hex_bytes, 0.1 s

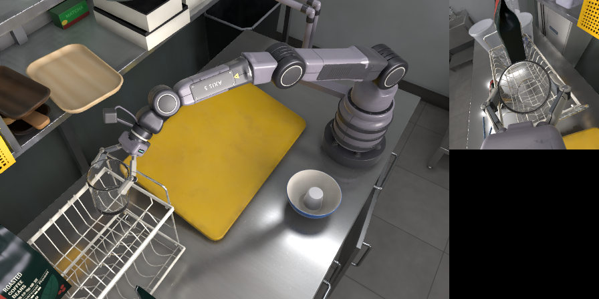R -244 665 451, -60 54 -60, -71 1 71, 82. Camera 1034, 0 78 62, 100 0 0

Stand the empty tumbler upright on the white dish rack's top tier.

7F17FE804800800800355
